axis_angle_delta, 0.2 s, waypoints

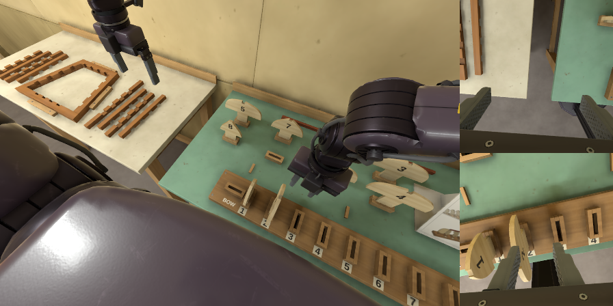R 360 -46 203, 1 1 -100, -13 -99 -1, 40. L 405 485 331, 0 0 -100, 0 -100 0, 110. Base. Head 28 57. Camera 115 36 646, 47 25 -84, 47 -88 0

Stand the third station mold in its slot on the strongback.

right position: 4.5 -4.6 0.8; rotation: 0.00 0.00 -1.00 12.4
left position: 0.2 -0.1 0.0; rotation: 0.75 0.65 -0.06 0.1
base: 0.0 0.0 0.0
